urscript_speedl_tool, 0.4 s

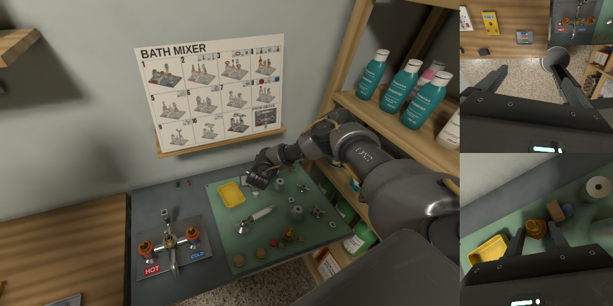R 92 746 601, -4 82 57, 100 -1 7, 48. L -401 236 104, 0 100 0, 100 0 7, 110. Base. Head -27 43. Camera 767, 0 69 73, 100 0 0

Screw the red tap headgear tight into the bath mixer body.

speedl(in_tool([0.000, 0.001, 0.001, 0.00, 0.00, 0.00]), a=5) # right
rq_move(190) # right
speedl(in_tool([0.000, 0.000, 0.000, 0.00, 0.00, 0.00]), a=5) # left
rq_move(0) # left
set_base([0.000, 0.000, 0.000])
set_head([0.00, 0.00])
